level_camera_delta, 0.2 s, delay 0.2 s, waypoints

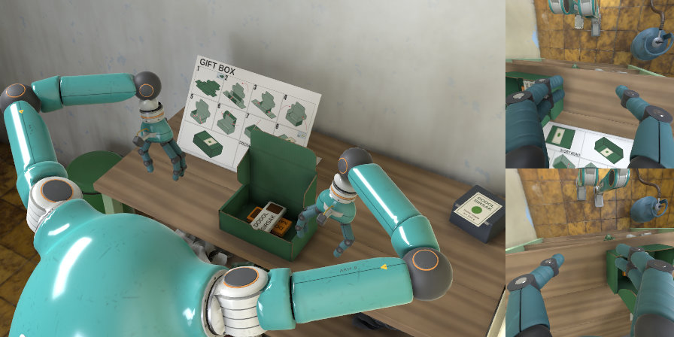R 156 1091 1021, -25 97 -2, -81 -20 54, 77, tips 0 -47 146, 12 46 147, -12 46 147. L -234 1091 1272, 11 97 -22, -84 21 50, 77, tips 0 48 146, 12 -46 147, -12 -46 147. Base. Camera 2032, 0 65 76, 100 0 0

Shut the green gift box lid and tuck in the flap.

R504502519495515511491t500505500i500496500m500496500 L538474506494484498481t500487500i500512500m500512500 B500500500
